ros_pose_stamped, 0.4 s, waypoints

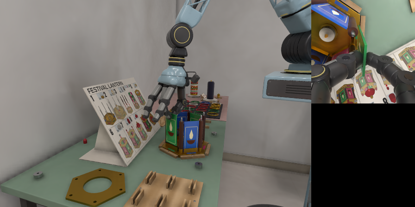R 450 393 159, 3 10 -99, 27 96 10, 0, tips 0 -11 175, 30 102 174, 0 10 177, -30 95 176. Camera 88 1027 357, 55 -81 -21, -82 -57 0
pose: {position: {x: 0.4500, y: 0.3930, z: 0.1592}, orientation: {x: 0.139, y: 0.989, z: 0.052, w: 0.010}}
gripper: {position: 0.0000}
thumb: {thumb_x: 0.0000, thumb_y: -0.0109, thumb_z: 0.1752}
index: {index_x: 0.0303, index_y: 0.1019, index_z: 0.1740}
middle: {middle_x: 0.0000, middle_y: 0.0105, middle_z: 0.1775}
ring: {ring_x: -0.0303, ring_y: 0.0953, ring_z: 0.1758}

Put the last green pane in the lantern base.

pose: {position: {x: 0.4478, y: 0.3831, z: 0.1549}, orientation: {x: 0.137, y: 0.989, z: 0.059, w: 0.010}}
thumb: {thumb_x: 0.0000, thumb_y: 0.0011, thumb_z: 0.1704}
index: {index_x: 0.0303, index_y: 0.1087, index_z: 0.1697}
middle: {middle_x: 0.0000, middle_y: -0.0092, middle_z: 0.1685}
ring: {ring_x: -0.0303, ring_y: 0.0952, ring_z: 0.1758}
